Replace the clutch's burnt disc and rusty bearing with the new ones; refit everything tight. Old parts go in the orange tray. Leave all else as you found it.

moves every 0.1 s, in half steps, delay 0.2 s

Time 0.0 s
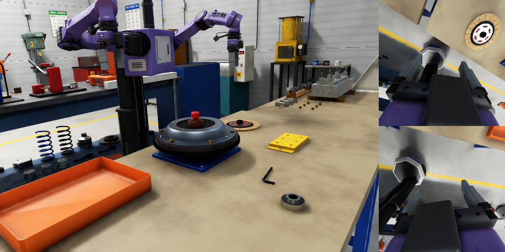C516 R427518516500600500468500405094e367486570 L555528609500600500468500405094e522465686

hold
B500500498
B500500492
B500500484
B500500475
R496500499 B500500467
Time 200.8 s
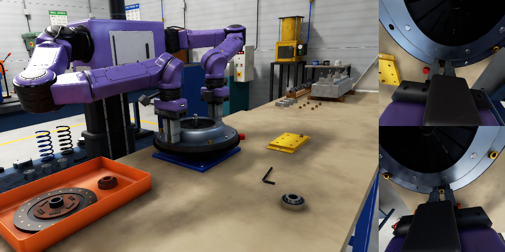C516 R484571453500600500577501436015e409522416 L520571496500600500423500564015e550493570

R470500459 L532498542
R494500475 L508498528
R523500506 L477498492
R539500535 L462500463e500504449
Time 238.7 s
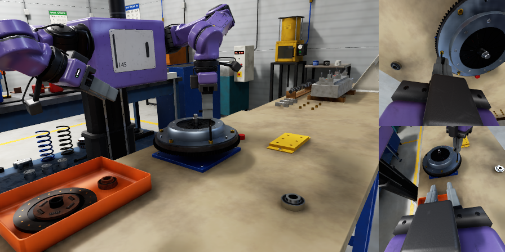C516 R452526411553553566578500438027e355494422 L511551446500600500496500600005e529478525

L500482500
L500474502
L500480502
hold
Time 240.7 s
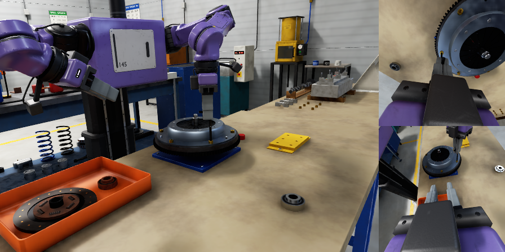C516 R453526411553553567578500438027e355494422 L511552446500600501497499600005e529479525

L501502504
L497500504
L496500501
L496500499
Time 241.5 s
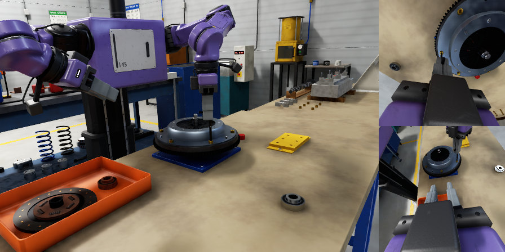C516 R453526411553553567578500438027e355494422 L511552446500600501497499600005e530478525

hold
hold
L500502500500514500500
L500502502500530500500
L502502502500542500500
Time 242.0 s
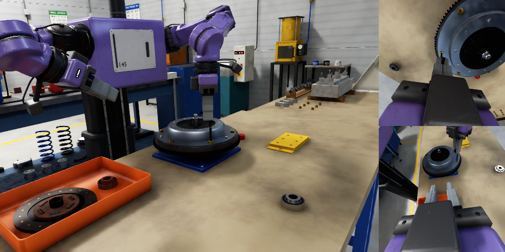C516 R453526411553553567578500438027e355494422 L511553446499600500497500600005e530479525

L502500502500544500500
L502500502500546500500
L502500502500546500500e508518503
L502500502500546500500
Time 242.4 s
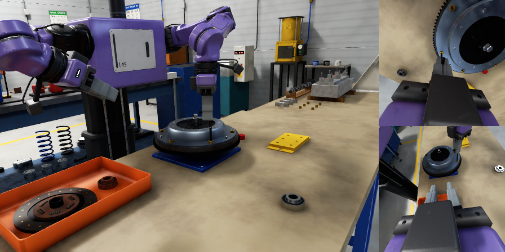C516 R453526411553553567578500438027e355494422 L511553446500600501518499598005e530480526

L502500502500544500500
L500500502498532500500
L500502500
hold
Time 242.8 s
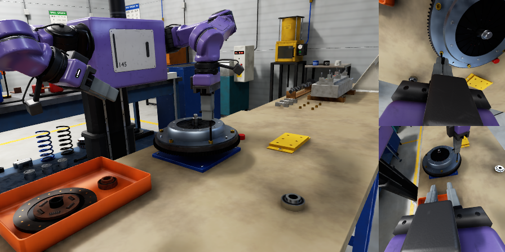C516 R453526411553553567578500438027e355494422 L511553447500600501546499589005e531483526

hold
L500500500500496500500
L500498498500490500500
L500488498500490500500
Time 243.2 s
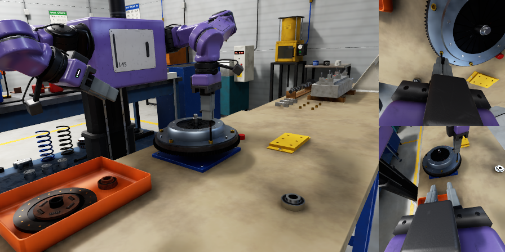C516 R453526411553553567578500438027e355494422 L511553447500600501548499587005e532483526

L500472500
L500446500
L499424504e500466512
L493416519e507462521
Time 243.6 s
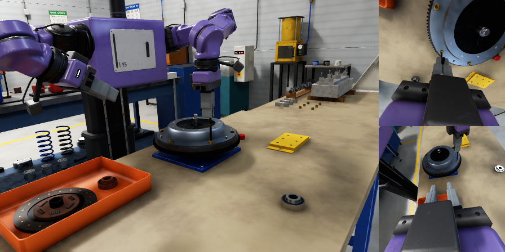C516 R453526411553553567578500438027e355494422 L511550447500600501544499590005e531481526

L485422540500504500500e514458535
L476446571500506500500
L465468600502510500500
L459486621502512500500
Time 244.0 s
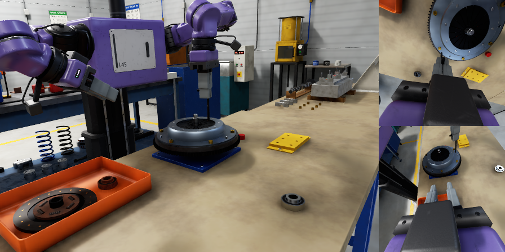C516 R453526411553553567578500438027e355494422 L509535452500600500546500589005e534472533

L456496630502514502500e540480588
L453500634502514502500e536488587
L453502636502514502500e530490588
L451502634502514500500e522490585
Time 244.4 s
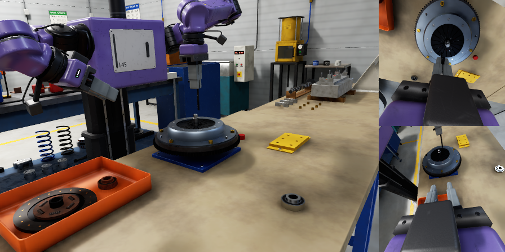C516 R453526411553553567578500438027e355494422 L501533475500600499553500585005e541467548

L454506630502514500500e517494580
L459520611502512500500e514504561
L469538586504508501500
L481560554504506501500
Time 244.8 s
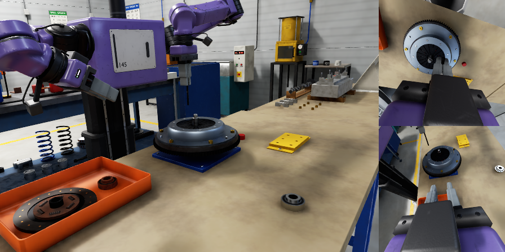C516 R453526411553553567578500438027e355494422 L494533495500600499559500581005e544466560

L491570527
L496562510
L498542502
L498522502
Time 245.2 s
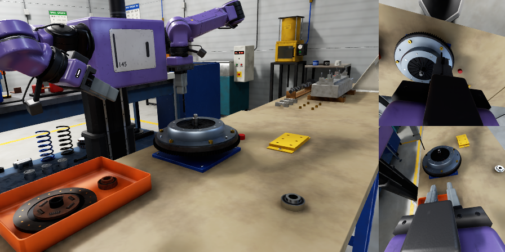C516 R453526411553553567578500438027e355494422 L491544504500600501562499579005e546470564

hold
hold
hold
hold
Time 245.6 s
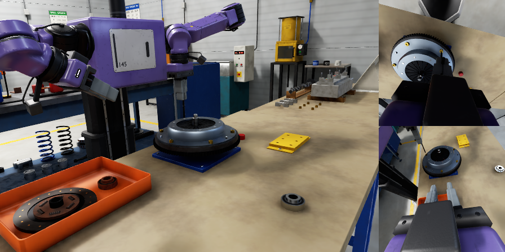C516 R453526411553553567578500438027e355494422 L490548505500600501562499579005e546472563

L502504498
L502510498498498500500
L500516500e504516499
L500516500
L500514500
L500510500
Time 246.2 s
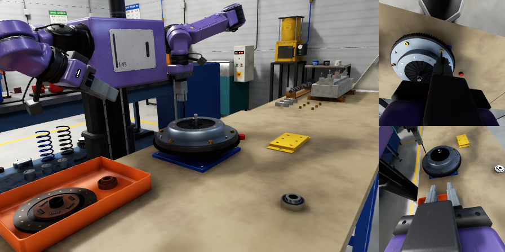C516 R453526411553553567578500438027e355494422 L491550504500600500561500579005e547474563

L500508500
L500508500
L500508500
L500510500
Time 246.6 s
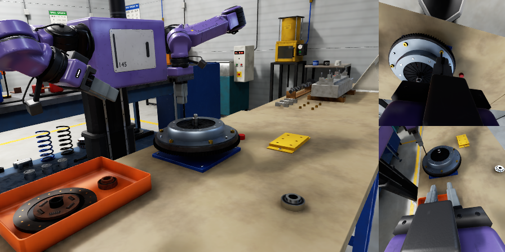C516 R453526411553553567578500438027e355494422 L491551504500600500561500579005e547475562

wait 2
L500502500
L502498500
L502500500
L500502500
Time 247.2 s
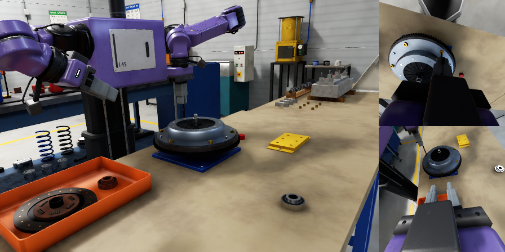C516 R453526411553553567578500438027e355494422 L490551504500600500561500579005e547475562

L497504504
L495504503
L496504501
L498504498502500502500
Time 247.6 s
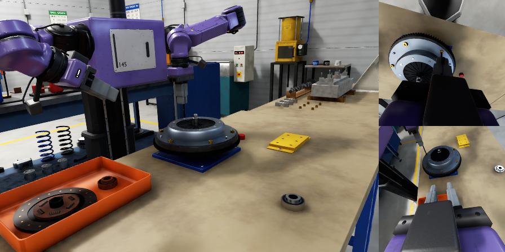C516 R453526411553553567578500438027e355494422 L491551504500600500561500579005e547475562

L501502496
L505500497
L504500499
L506500501
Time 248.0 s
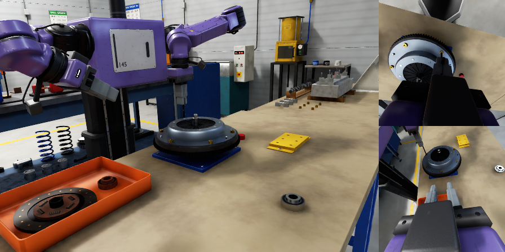C516 R453526411553553567578500438027e355494422 L490552504500600501561499579005e547475562

L504500503
L501500504
L499500504
L498500502
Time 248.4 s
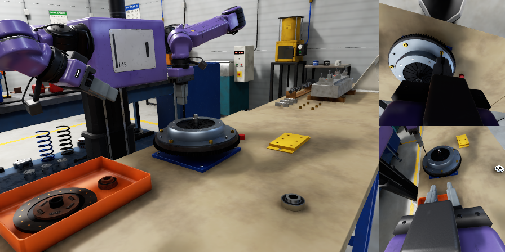C516 R453526411553553567578500438027e355494422 L491552504499600500561501579005e547475563

L498502500
L500504498
hold
hold
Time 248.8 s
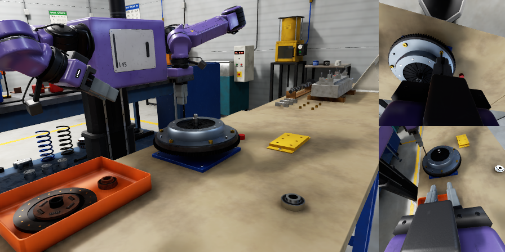C516 R453526411553553567578500438027e355494422 L490552504500600500561500579005e547475562

hold
L502500500500514500500
L502500502500530500500e504514503
L502500502500542500500
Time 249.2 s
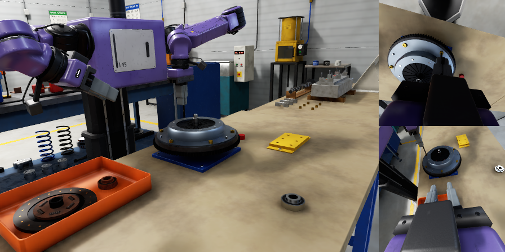C516 R453526411553553567578500438027e355494422 L490553504499600501561500579005e547475562

L502500502498544500500
L502500502500546500500
L502500500500546500500
L504500501500546500500e505522505
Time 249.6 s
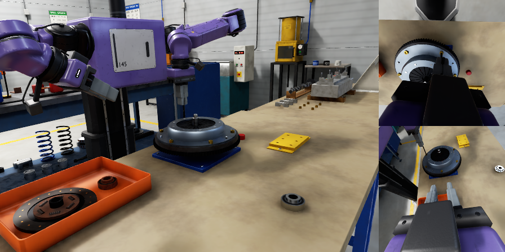C516 R453526411553553567578500438027e355494422 L491553505500600501578500562005e548477563

L504500501498544500500
L502500500498532500500
hold
hold
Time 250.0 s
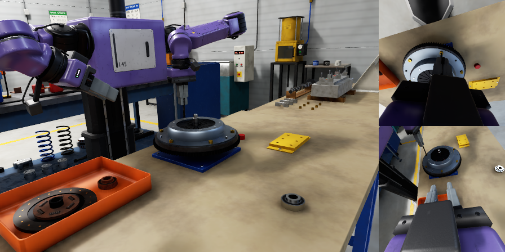C516 R453526411553553567578500438027e355494422 L491553505500600501592500540005e548480563

hold
L500500500500496500500
L500494500500490500500
L500476500500490500500
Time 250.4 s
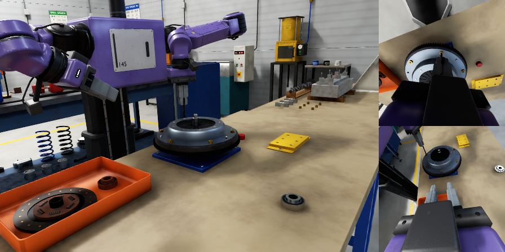C516 R453526411553553567578500438027e355494422 L491553505500600501593500537005e549481563

L498452498498492500500
L490440488498488500500
L476440474500480500500
L452460445502462500500e470454426
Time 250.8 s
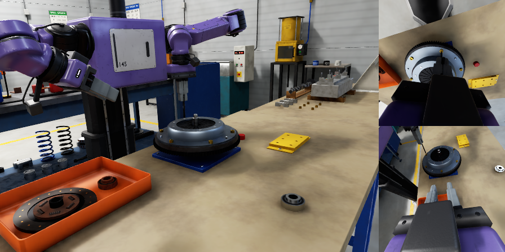C516 R453526411553553567578500438027e355494422 L491546504500600500590500543005e548475564

L432482420500446500500e455460393
L421508404500436502500e442470375
L421524406500434502500e435480380
L436534424498446502500e445494406
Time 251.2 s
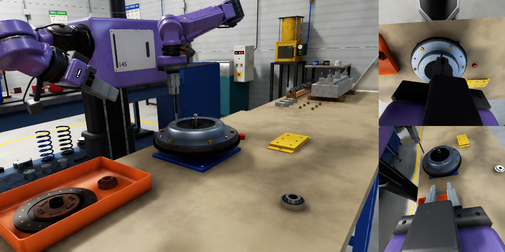C516 R453526411553553567578500438027e355494422 L480541492500600501574499567005e540468547

L456536450498462500500e458504434
L478526474498480500500
hold
hold
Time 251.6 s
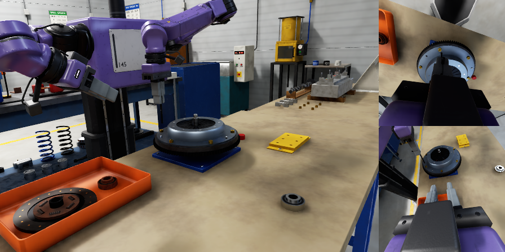C516 R453526411553553567578500438027e355494422 L471547481500600501554499584005e532467533

hold
hold
L500506500
L500512500
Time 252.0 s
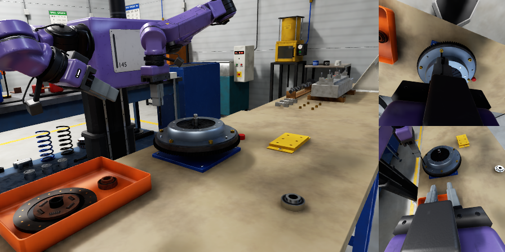C516 R453526411553553567578500438027e355494422 L471548481500600501553500585005e531467533

L500518502
L500518502
L500516502
L500510500
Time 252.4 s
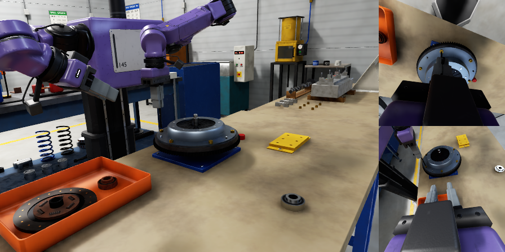C516 R453526411553553567578500438027e355494422 L471550481500600501553499585005e531468532

L500508500
L500508500
hold
L502504500
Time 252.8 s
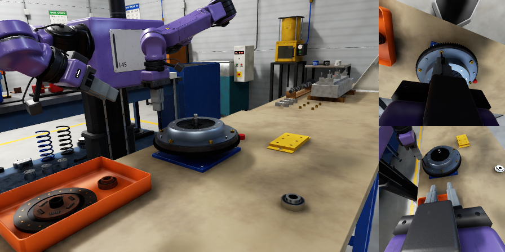C516 R453526411553553567578500438027e355494422 L471552481500600501553500585005e531469531

hold
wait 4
L502502502
hold
hold
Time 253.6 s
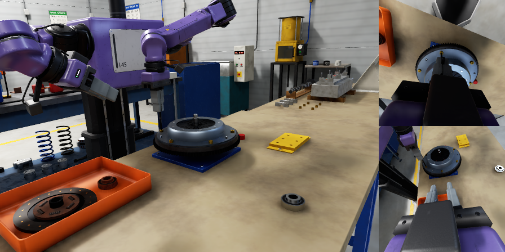C516 R453526411553553567578500438027e355494422 L471553481500600501553500585005e532470532

L502502502500516500500
L502502502500532500500
L502502502500542500500e510524500
L504502503500544500500
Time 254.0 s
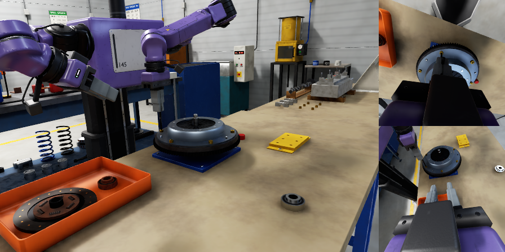C516 R453526411553553567578500438027e355494422 L471553481499600500557500582005e532470532

L504502503500546500500
L504502503500546500500
L504502503500548500500
L504502503500544500500e508524501
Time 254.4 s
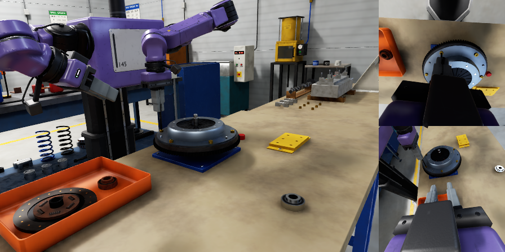C516 R453526411553553567578500438027e355494422 L471553481500600500579500562005e534474532

L502502500500532500500
L502502500500518500500
hold
hold
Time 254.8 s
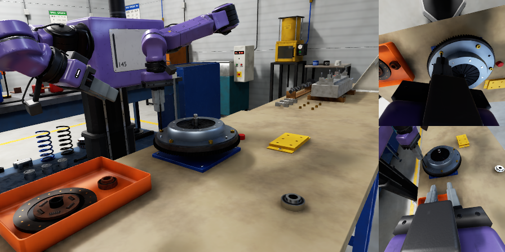C516 R453526411553553567578500438027e355494422 L471553481500600500589500546005e535476532

L500502500500496500500
L500498500500490500500
L500490500500490500500
L500474500
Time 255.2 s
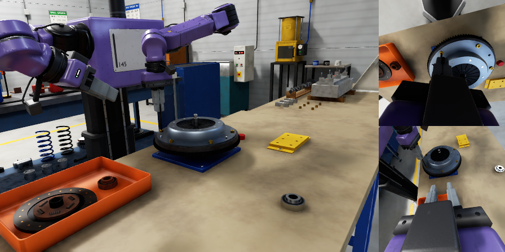C516 R453526411553553567578500438027e355494422 L471553481500600500588500548005e535476532

L502448500
L504424501500498500500e499460520
L518416499500496500500e503460529
L537424494500492500500e510468536
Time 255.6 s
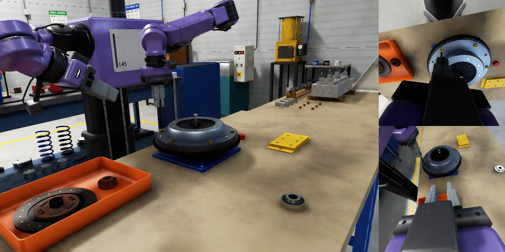C516 R453526411553553567578500438027e355494422 L472545481500600500587500550005e534471534

L573446486500486500500
L601468480500480500500
L623488478502476500500
L634496476500474500500e530518550
